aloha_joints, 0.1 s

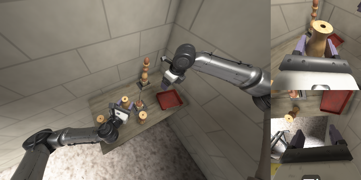R joints 95 46 -89 107 95 -94 -150, 505 -211 1093, 0 0 -100, 52 -85 0, 75. L joints 45 36 -78 136 -20 -67 -109, 440 30 1021, 87 -46 -17, -47 -88 0, 55. Torso joints 358. Base. Head -4 58. Camera 229 -5 1493, 53 -4 -85, -7 -100 0
[0.787, 0.635, -1.357, 2.374, -0.343, -1.171, -1.904, 0.58, 1.661, 0.797, -1.546, 1.864, 1.657, -1.642, -2.622, 0.80, 0.358, 0.000, 0.000, 0.000, -0.070, 1.012]

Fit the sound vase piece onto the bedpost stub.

[0.946, 0.612, -1.334, 2.309, -0.121, -1.020, -1.951, 0.47, 1.661, 0.797, -1.545, 1.863, 1.658, -1.642, -2.623, 0.80, 0.358, 0.000, 0.000, 0.000, -0.070, 1.012]
